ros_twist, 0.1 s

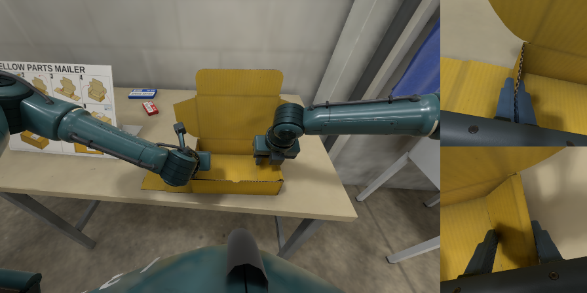R 487 -101 43, 31 1 -95, 6 -100 1, 46. L 485 124 45, 76 4 -65, 5 -100 0, 2. Base. Head 6 44. Camera 109 8 458, 72 7 -69, 10 -99 0

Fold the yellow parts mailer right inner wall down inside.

right_twist: {linear: {x: -0.002, y: -0.026, z: -0.036}, angular: {x: 0.01, y: -0.60, z: -0.02}}
right_gripper: {position: 0.040}
left_twist: {linear: {x: 0.000, y: 0.000, z: 0.000}, angular: {x: 0.00, y: 0.00, z: 0.00}}
left_gripper: {position: 0.000}
cmd_vel: {linear: {x: 0.000, y: 0.000}, angular: {z: 0.00}}
head: {pan: 0.00, tilt: 0.00}
